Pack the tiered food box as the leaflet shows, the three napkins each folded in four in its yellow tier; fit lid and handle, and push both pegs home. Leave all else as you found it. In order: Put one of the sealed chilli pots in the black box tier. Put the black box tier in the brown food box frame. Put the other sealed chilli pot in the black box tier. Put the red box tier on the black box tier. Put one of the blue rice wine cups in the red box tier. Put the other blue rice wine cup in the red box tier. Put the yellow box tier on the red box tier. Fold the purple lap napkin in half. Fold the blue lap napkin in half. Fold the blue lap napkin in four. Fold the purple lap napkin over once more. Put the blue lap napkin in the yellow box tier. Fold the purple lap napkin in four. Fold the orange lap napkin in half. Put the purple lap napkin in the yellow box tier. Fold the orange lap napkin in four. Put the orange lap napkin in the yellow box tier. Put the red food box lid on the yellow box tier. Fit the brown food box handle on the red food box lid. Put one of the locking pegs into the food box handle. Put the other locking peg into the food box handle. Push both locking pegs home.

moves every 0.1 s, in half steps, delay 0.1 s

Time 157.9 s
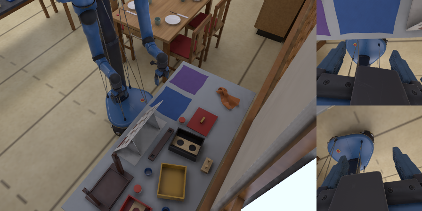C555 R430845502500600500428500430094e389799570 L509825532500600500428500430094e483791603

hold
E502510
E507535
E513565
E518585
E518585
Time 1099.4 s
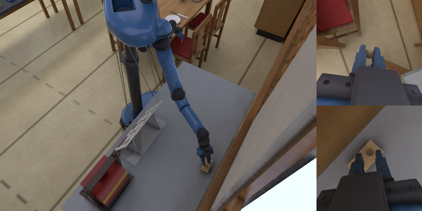C555 R582862383518587454407500463028e536804482 L560852692547585526548500412016e469831638

R501510496
R501508494
R501508494
R503508497
R503510497
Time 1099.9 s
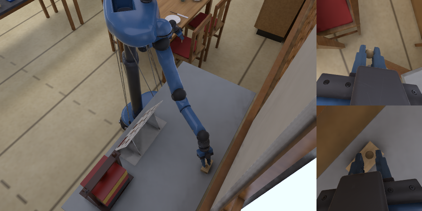C555 R582865382518587454407500463028e537802480 L560852692547585526548500412016e469831638

R503510495
R501508494
R501508496
R500510498
R500508498
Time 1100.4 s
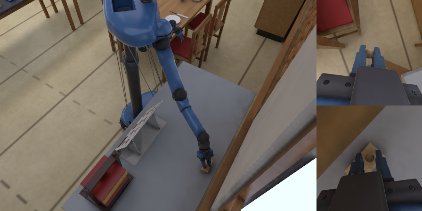C555 R583868380518587454407500463028e538799478 L560852692547585526548500412016e469831638

R500502498
hold
hold
hold
R500500500500500500473
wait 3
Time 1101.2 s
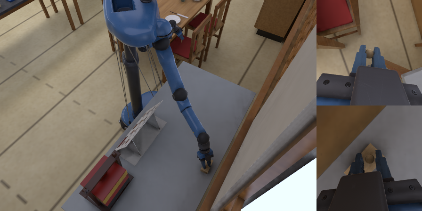C555 R583869380518587454407500463021e538797477 L560852692547585526548500412016e469831638

hold
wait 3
R500498500
R500492500
R500490502
R500488502
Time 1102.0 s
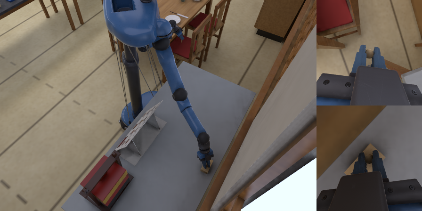C555 R583868380518587454407500463016e538798477 L560852692547585526548500412016e469831638

R500488500
R500486498
R500488500
R500488500
R500488500
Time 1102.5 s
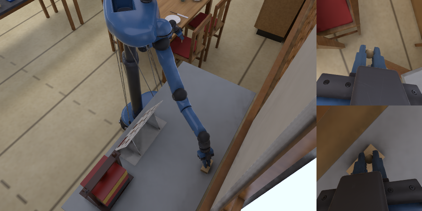C555 R583865380518587454407500463016e538799478 L560852692547585526548500412016e469831638

R500488500
R500488500
R500490502
R500490502
R500488500
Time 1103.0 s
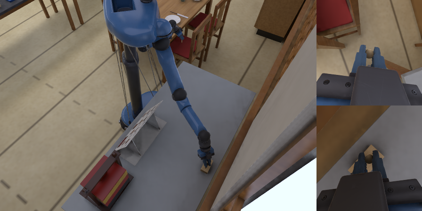C555 R583862380518587454407500463016e538800479 L560852692547585526548500412016e469831638

R500486498
R500488498
R498488500
hold
R500496500
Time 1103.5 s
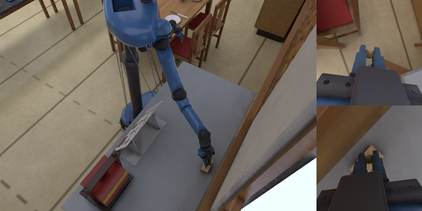C555 R583858380518587454407500463016e537800479 L560852692547585526548500412016e469831638

hold
hold
R500500502
R500498516500498500500
R501498531500496500500
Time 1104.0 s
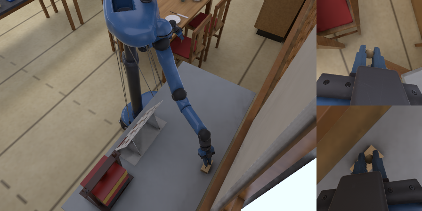C555 R583858381519587454407500463016e537802480 L560852691547585526548500412016e469831638

R502496548500494500500
R503496560500492500500
R503496568500492500500
R504494575500492500500
R503496577500490500500
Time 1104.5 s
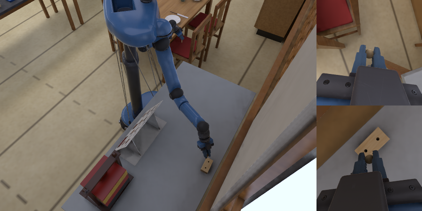C555 R584856398522586455410500456016e533815494 L560852692547585526548500413016e469831638

R503496577502490500500
R505496579502490500500
R503496579500490502500
R503496579500490502500
R503494577502490500500
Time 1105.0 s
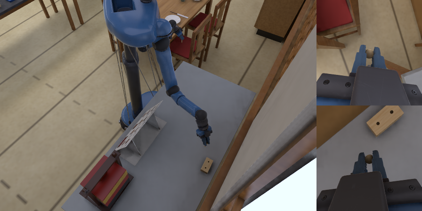C555 R585855418525587457414499449016e529823507 L560852692547585526548500413016e469831638

R505496577502490500500
R503496577502490500500
R503496579502490500500
R505496579500492500500
R503496577500492500500
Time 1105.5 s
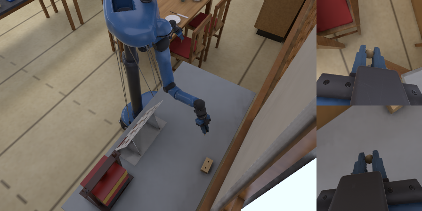C555 R586854440529587460419499441016e523829521 L560852692547585526548500413016e469831638

R503494577502490500500
R503494579502490500500
R503496579500490500500
R501498578500490500500
R498498580502490500500
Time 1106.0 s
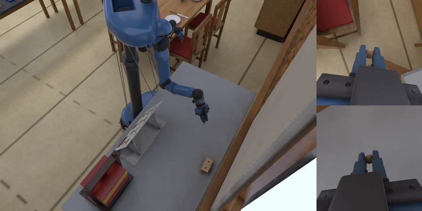C555 R588853462532587462425499434016e516832533 L560852692547585526548500413016e469831638

R495498583502488500500
R493500585502488500500
R493500587500488500500
R493500587500488500500
R493500587502488500500
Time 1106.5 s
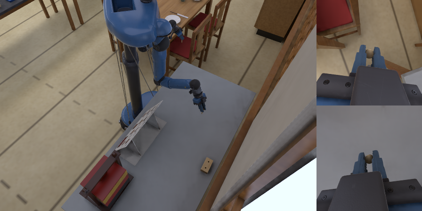C555 R586852485535587466432499426016e505833543 L560852692547585526548500413016e469831638

R491500586502488500500
R491500584502488500500
R493500585502488500500
R493500587502488500500
R493502587502488498500
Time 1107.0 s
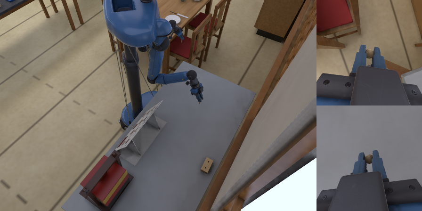C555 R584852512538588471442499419016e490831546 L560852692547585526548500413016e469831638

R493502587502488500500
R493500587500488500500
R492500588502488500500
R492502588502488500500
R493500587502488500500
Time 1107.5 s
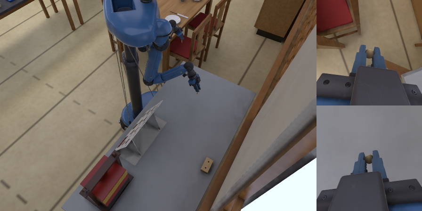C555 R582852533541588476450499413016e484830540 L560852692547585526548500412016e469831638

R493500587502488500500
R494500581502490500500
R494502572502490500500
R495502558502492500500
R497500542502494502500
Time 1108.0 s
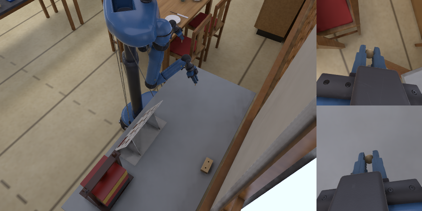C555 R580852556544588480460500409016e489831532 L560852692547585526548500412016e469831638

R499500522
hold
hold
R500498500
hold
B497500494
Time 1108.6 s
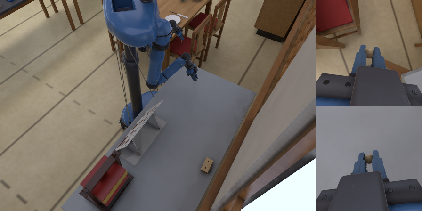C555 R580852559543588482461500408016e491831533 L560852692547585526548500412016e469831638

B492501484
B486502474
R496498499500500498500 B481503464
B476504454
B472505445
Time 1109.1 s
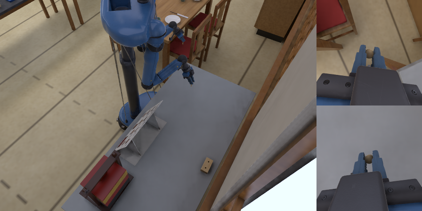C555 R570852549541588477452500412016e481831531 L562852683549585521540500408016e467831638

B469505438
B466506432
B464507428
B462507425
B462507424
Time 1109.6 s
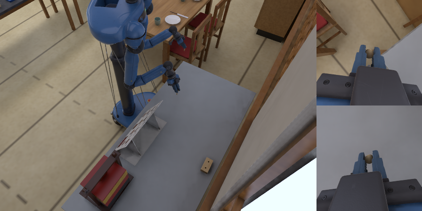C555 R533852525533588467429500430016e440831534 L564852655553585506512500401016e459831640

B462507425
B463507428
B465506431
B468506436
B472505443
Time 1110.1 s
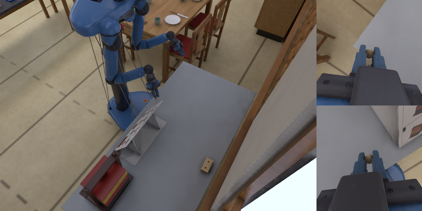C555 R492852513523588459412500452016e405831547 L557852630553585492484500401016e453831643

B476504452
B480503461
B485502471
B491501481
hold
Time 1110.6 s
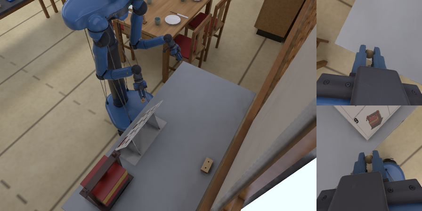C555 R471852512517588456407500464016e390831557 L552852618551585484471500404016e450831646

B499498499
B500495500
B500491500
B499488501
B499484501
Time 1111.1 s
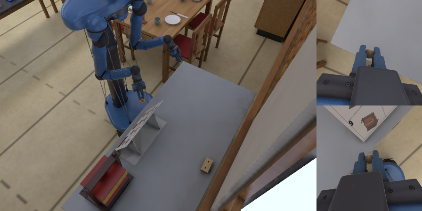C555 R469852509517588456406500465016e389831555 L551852616551585484470500404016e449831644

B499480500
B499477500
B499474501
B499470501
B498467501
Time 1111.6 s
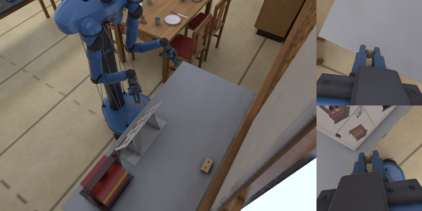C555 R462852499517588456407500464016e382831546 L543852606551585484471500404016e442831635

B498464501
B498461500
B498459500
B498456501
B498453501
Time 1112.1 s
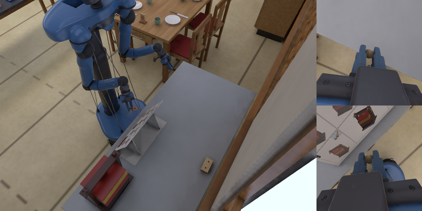C555 R447852480517588456407500464016e366831525 L528852587551585484471500404016e426831614

B498451501
B497450501
B497448501
B497446501
B498444501
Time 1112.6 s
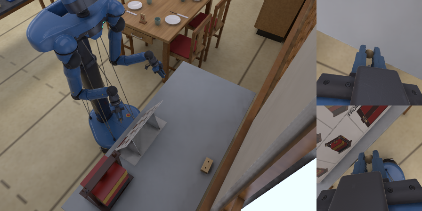C555 R432852459517588456407500464016e353831507 L513852566551585485471500404016e412831596

B498443501
B497442501
B497441501
B497441501
B497441501
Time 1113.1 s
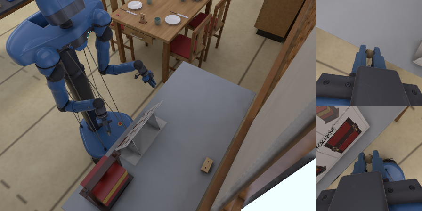C555 R413852433517588456407500463016e334831480 L493852540551585485472500404016e393831570

B497440501
B498440501
B497441501
B497442501
B497443501
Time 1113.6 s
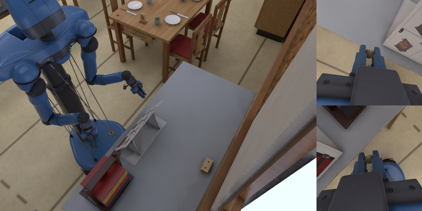C555 R392852403518588456407500463016e310831448 L471852511551585485472500404016e369831538

B498444501
B497445501
B497446501
B498448501
B498450501
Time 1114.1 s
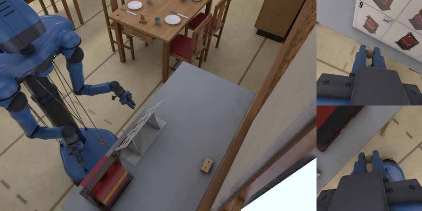C555 R374852378518588456407500463016e292831423 L453852486551585485472500404016e351831513

B498452501
B498454501
B498457501
B498460501
B498462501
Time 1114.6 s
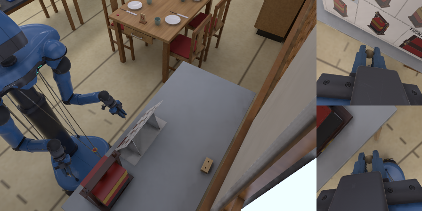C555 R360852358518588456407500462016e278831402 L438852466551585486473500404016e336831492

B498465500
B498468500
B499472501
B499475501
B499479500
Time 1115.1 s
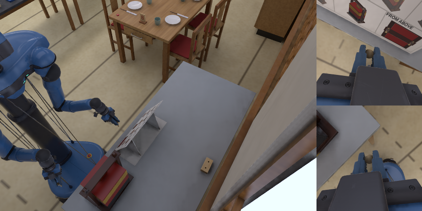C555 R350852344518588457407500462016e268831388 L428852453551585486473500404016e326831478

B499482500
B499485500
B500489500
B500493500
B500496500
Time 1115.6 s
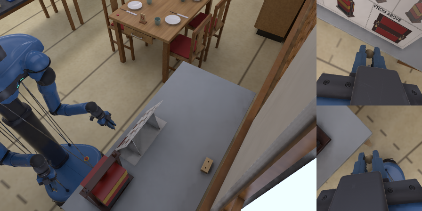C555 R346852338518588457407500462016e264831382 L424852447551585486473500404016e322831473

hold
hold
hold
hold
hold
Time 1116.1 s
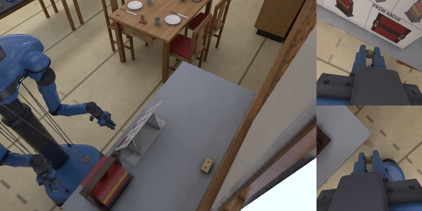C555 R346852338518588456407500462016e263831381 L424852446551585485473500404016e321831472

R503496498496496500500 L500494496502504496500
R506490499491492501500 L502490492503506493500
R509486499487488501500 L502488487504510488500
R512482497484486501500 L502484485505512485500
R514480496481484500500 L501480483507514484500
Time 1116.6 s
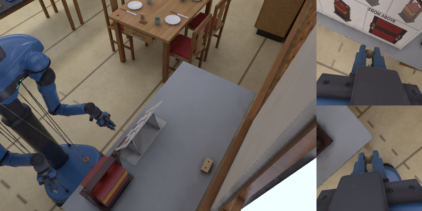C555 R347850337520585451410496456016e263831381 L424850444556581485467505406016e320831473

R514478496479482501500 L502478480507516481500
R517478497479480501500 L501476478507516481500
R517478497479480501500 L501476478507516481500
R517476497479482501500 L503478479507516481500
R517476497478482502500 L503478479507516481500
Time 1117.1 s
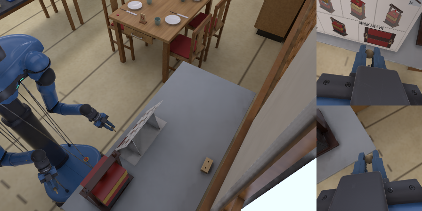C555 R351844336529574440420485442016e261831379 L424844439567572481456518412016e316829476

R517478497478480502500 L502476480507516481500
R515478498478480499500 L501476478507516481500
R515476498478482499500 L501478478507516481500
R517476497479482501500 L501478478508516479500
R518476498479480501500 L501478478508516479500
